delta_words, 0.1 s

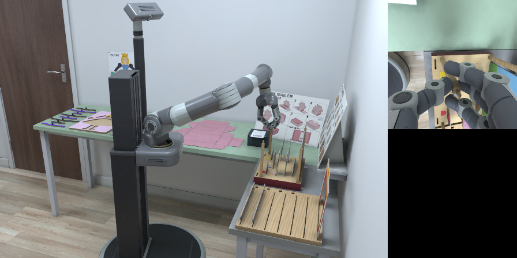R 412 649 1822, 22 97 -8, 91 -23 -35, 5, tips 0 -11 174, 30 -4 174, 0 18 180, -30 -1 174. Base. Camera 858, 0 35 94, 100 0 0

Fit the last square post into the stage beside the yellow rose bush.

R right 1 down 8 near 1 tipleft 1 open 11t500493498i500501500m500505499r500501500 B500500500
